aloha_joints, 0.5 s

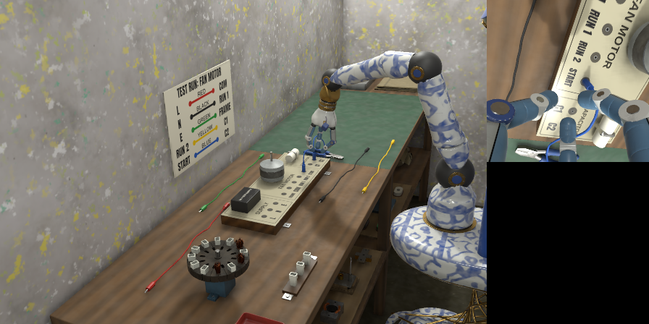R joints -13 14 -29 99 14 60 -10, 521 -69 137, 18 6 -98, 97 -19 17, 25, tips 0 -20 147, 17 10 147, -18 11 146. Torso joints 404. Base. Camera -46 1562 866, 43 -80 -41, -89 -45 -6
[-0.228, 0.243, -0.505, 1.721, 0.252, 1.054, -0.181, 0.18, 0.000, -0.020, 0.147, 0.017, 0.010, 0.147, -0.018, 0.011, 0.146, 0.404, 0.000, 0.000, 0.000]

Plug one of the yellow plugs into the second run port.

[-0.085, 0.296, -0.574, 1.677, 0.435, 1.418, 0.058, 0.17, 0.000, -0.021, 0.147, 0.017, 0.010, 0.147, -0.018, 0.010, 0.146, 0.404, 0.000, 0.000, 0.000]
